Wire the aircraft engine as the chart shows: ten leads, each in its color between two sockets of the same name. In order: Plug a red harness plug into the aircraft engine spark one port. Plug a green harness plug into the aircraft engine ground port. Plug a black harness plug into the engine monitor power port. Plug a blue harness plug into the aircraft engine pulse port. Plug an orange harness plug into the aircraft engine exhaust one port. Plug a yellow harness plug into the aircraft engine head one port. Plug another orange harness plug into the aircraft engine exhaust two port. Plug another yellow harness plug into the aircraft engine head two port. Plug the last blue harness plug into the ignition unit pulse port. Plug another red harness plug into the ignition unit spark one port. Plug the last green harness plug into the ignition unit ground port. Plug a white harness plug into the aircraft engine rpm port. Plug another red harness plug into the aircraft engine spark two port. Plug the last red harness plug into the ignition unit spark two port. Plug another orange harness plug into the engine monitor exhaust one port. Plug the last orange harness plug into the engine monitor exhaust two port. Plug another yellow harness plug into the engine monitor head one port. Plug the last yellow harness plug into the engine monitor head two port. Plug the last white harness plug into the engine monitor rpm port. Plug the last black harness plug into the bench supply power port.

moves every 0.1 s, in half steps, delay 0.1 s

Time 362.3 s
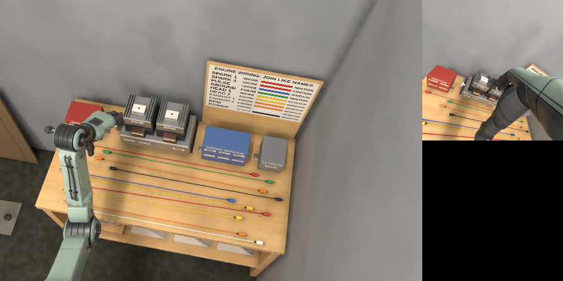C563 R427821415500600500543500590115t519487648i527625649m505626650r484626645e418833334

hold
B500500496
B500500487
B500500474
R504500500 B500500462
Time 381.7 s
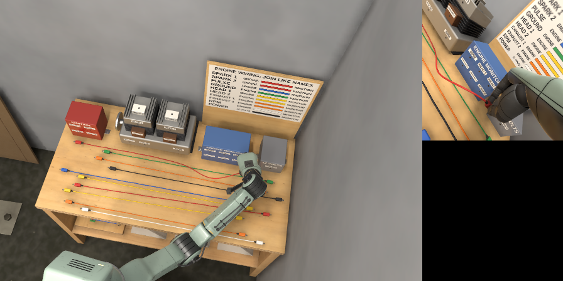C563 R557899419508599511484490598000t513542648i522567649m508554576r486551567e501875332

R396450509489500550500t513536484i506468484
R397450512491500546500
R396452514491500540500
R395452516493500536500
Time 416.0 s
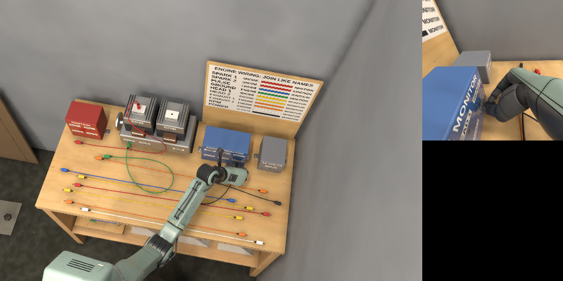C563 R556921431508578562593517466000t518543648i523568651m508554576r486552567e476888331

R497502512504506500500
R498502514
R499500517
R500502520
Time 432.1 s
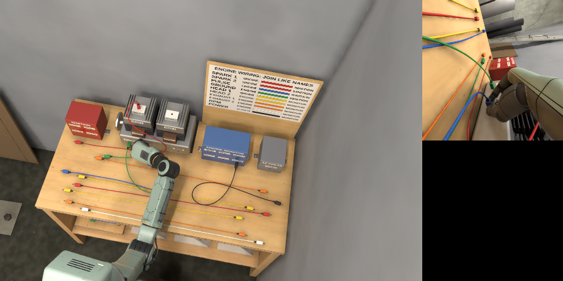C563 R452920450500573568403483519007t517539649i522575651m508555577r486552569e459894328

Rt502496500i499501500m500498510r500497508
Rt501500500i499499500m500499505r500499506
Rt500502500m500500503r500500504
R499494493m500500503r500500503
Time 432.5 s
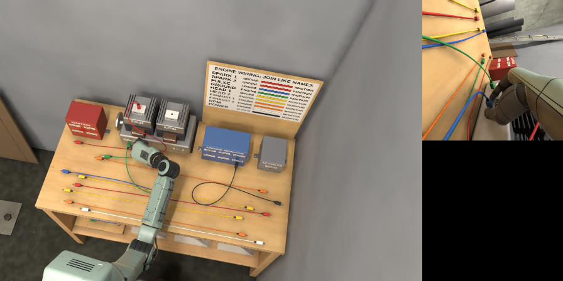C563 R452920451500573568403483519011t519535649i521577650m508553585r486549578e459894328

R496482479t500501500i500499500
R493468462499502502500m500500503
R484456447492510509500
R474458449483518519500
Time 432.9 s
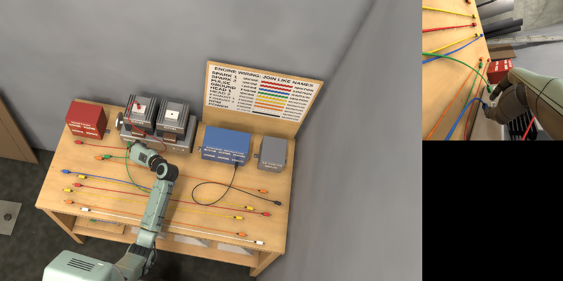C563 R450913443500575566405480523009t519536649i521576650m508553589r486549580e457897322

R463476475475528526500
R456490496470534533500
R455496504469536537500
R455498504469536537500
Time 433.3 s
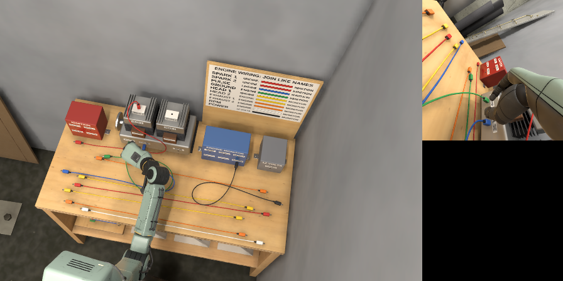C563 R440910439495587549420467550009t519536649i521576650m508553589r486549580e454898320

R455498502472538536500
R458500501472538536500
R458502501469536537500
R456504501469536537500
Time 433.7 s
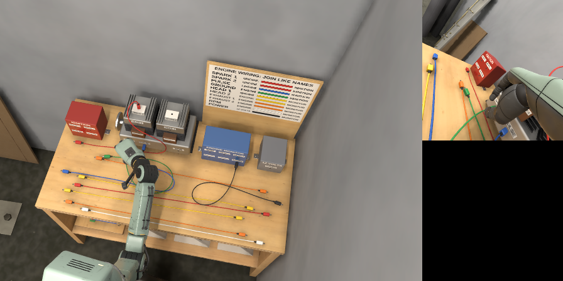C563 R430911438481594530449465578009t519536649i521576650m508553589r486549580e451898320

R456504501470536535500
R457506499470538535500
R458506497470538535500
R458508497470536535500
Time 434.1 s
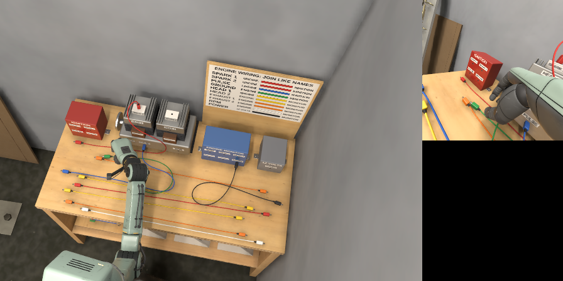C563 R420912437462591515482477596009t519536649i521576650m508553589r486549580e448898320

R460510498470536535500
R460516496472536534500
R465526496476532531500
R471534496481524524500
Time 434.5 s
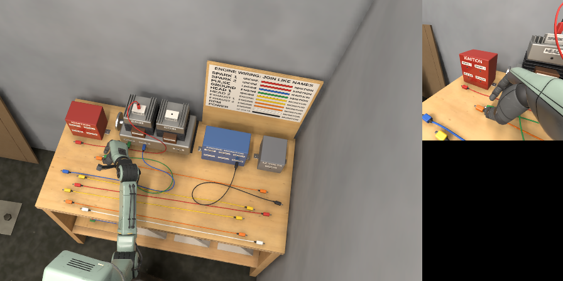C563 R410916437443582509512498599009t519536649i521576650m508553589r486549580e445899319

R484540497488512512500
R494534498497504503500
R501516498500502500500
hold
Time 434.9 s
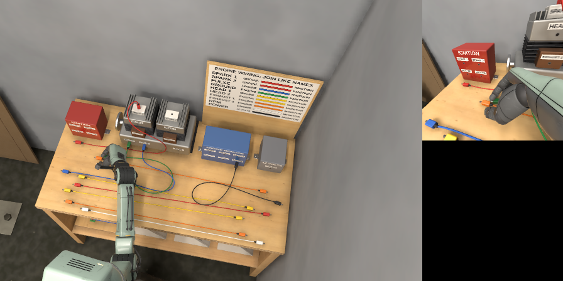C563 R408922436439579508518504598009t519536649i521576650m508553589r486549580e445899317

hold
R500500500
R496504505
R484510517500502500500
R477518523
